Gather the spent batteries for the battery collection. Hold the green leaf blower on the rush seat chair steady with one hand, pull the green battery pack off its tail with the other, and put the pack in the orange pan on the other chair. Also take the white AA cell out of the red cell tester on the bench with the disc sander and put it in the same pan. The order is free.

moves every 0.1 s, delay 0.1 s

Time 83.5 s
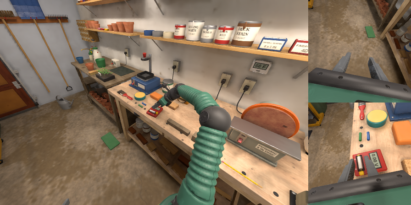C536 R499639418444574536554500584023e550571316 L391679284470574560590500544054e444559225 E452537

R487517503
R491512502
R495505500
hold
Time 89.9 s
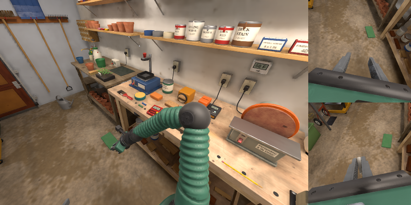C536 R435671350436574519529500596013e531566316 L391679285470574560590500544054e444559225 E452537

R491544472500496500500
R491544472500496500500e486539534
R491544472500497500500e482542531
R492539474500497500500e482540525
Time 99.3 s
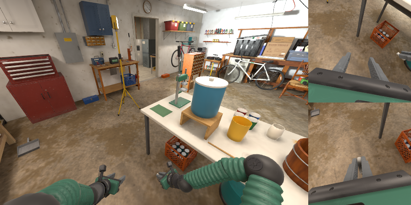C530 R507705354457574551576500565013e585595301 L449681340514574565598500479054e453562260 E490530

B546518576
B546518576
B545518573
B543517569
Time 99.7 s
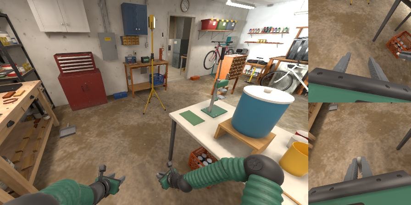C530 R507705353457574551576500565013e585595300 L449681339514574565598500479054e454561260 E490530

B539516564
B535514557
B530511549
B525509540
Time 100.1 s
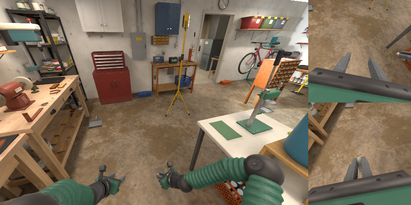C530 R508705353457574551576500565013e586595300 L449681339514574565598500479054e454561259 E490530

B518507530
B511504519
B505501508
hold
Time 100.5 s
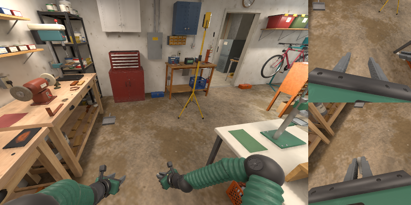C530 R508705353457574551576500565013e587595300 L450681339514574565598500479054e455561259 E490530

hold
hold
hold
hold
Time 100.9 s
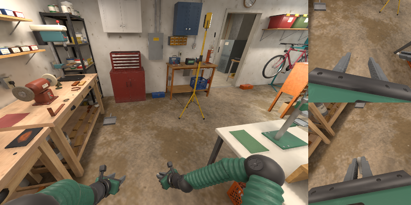C530 R508705354457574551576500565013e586595301 L449681340514574565598500479054e454561260 E490530

hold
hold
B503500500
B507500500
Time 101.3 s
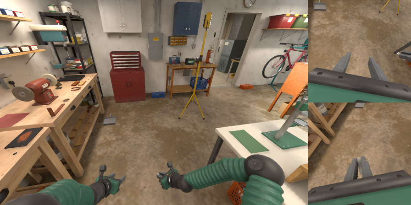C530 R508705354457574551576500565013e586595301 L449681340514574565598500479054e454561260 E490530

B513500500
B518499499
B524499499
B529499499
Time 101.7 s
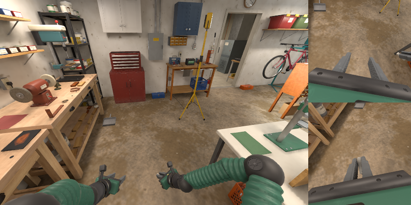C530 R508705354457574551576500565013e586595300 L449681340514574565598500479054e455562259 E490530

B534499499
B539499499
B544499499
B548499499
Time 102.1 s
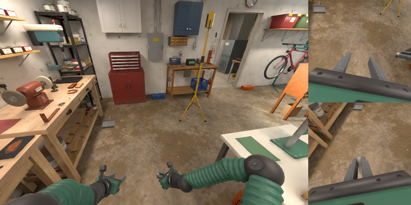C530 R508704354457574551576500565013e586595299 L449681340514574565598500479054e455562258 E490530

B552499498
B555498498
B558498498
B562499498
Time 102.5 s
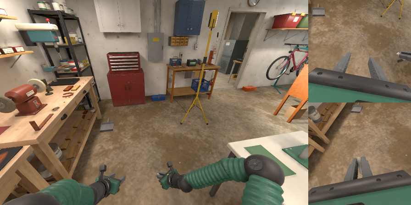C530 R508705354457574551576500565013e586595298 L449681340514574565598500479054e455562257 E490530

B565499498
B567498498
B568498498
B570498498
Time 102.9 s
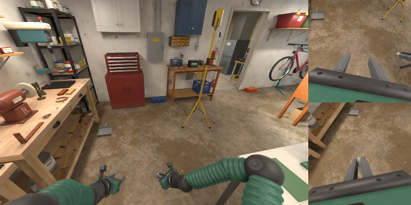C530 R508705354457574551576500565013e587595297 L449681340514574565598500479054e455562256 E490530

B571498498
B572498498
B572498498
B571498498
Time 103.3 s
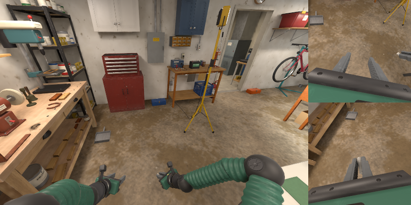C530 R508705354457574551576500565013e586595297 L449681340514574565598500479054e455562256 E490530

B570498498
B569498498
B568498498
B566499498
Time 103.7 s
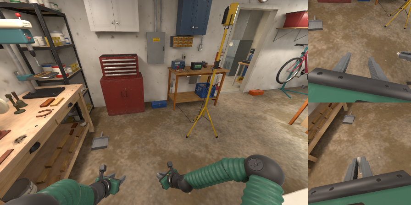C530 R508705354457574551576500565013e586595297 L449681340514574565598500479054e455561256 E490530

B563499498
B560498498
B557498498
B554499498
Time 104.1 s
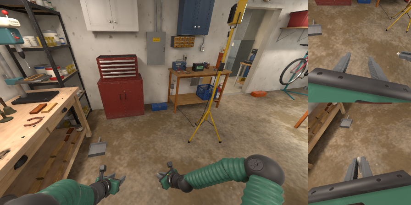C530 R508705353457574551576500565013e587595297 L450681339514574565598500479054e455561256 E490530

B550499498
B546499499
B541499499
B536499499
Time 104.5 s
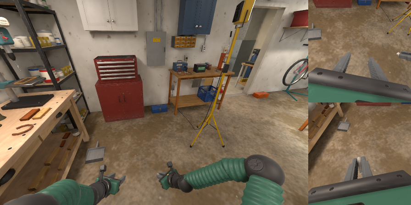C530 R508705353457574551576500565013e586595298 L449681339514575565598500479054e455561257 E490530

B532499499
B527499499
B521499499
B516500500
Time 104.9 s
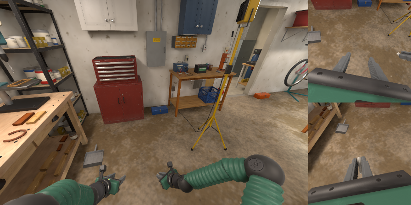C530 R508705353457574551576500565013e586595299 L449681339514575565598500479054e455561258 E490530

B510500500
B505500500
B503500498
B506500493
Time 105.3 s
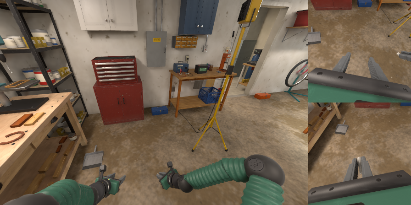C530 R508705353457574551576500565013e586595300 L449681339514574565598500479054e454561259 E490530

B512500487
B518499480
B523499474
B529499468
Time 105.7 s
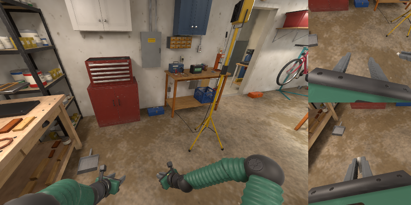C530 R508705354457574551576500565013e586595301 L450681340514574565598500479054e455562258 E490530

B534499462
B539499457
B544498452
B549498447
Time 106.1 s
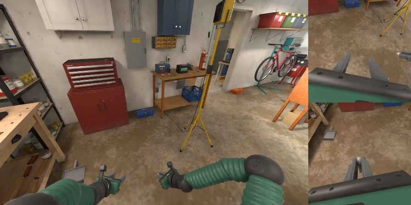C530 R508704354457574551576500565013e585595300 L449681340514574565598500479054e454562257 E490530

B553497442
B556497438
B560496434
B563496431
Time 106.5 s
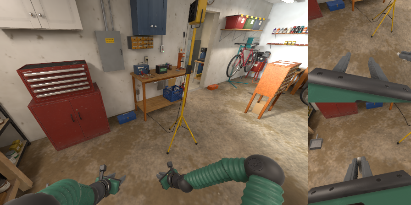C530 R508705354457574551576500565013e585595300 L450681340514574565598500479054e455562256 E490530

B565496428
B567495426
B569495424
B570495422
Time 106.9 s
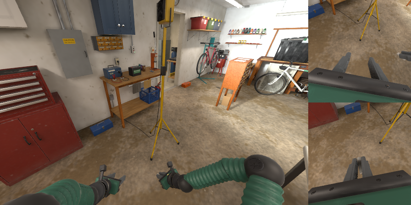C530 R508704354457574551576500565013e585595300 L450681340514574565598500479054e455562255 E490530

B571495422
B572495422
B571495422
B570495422
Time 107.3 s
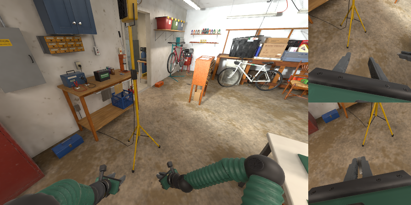C530 R508705354457574551576500565013e585595299 L450681340514574565598500479054e455561254 E490530

B569495424
B568495426
B566495428
B563496430
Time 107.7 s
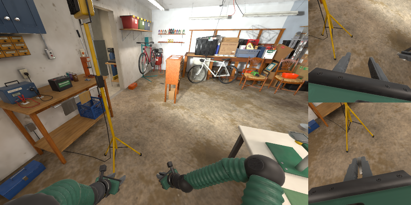C530 R508705354457574551576500565013e585595299 L450681340514574565598500479054e455561255 E490530

B560497434
B557497438
B553497441
B549497446
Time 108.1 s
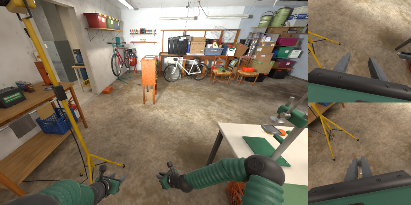C530 R508705353457574551576500565013e585595299 L450681339514575565598500479054e455561255 E490530

B545498451
B540498456
B535499461
B529499467
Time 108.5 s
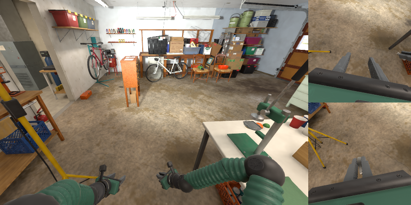C530 R508705353457574551576500565013e585595299 L450681339514575565598500479054e455561256 E490530

B524499473
B519499480
B513500486
B507500492
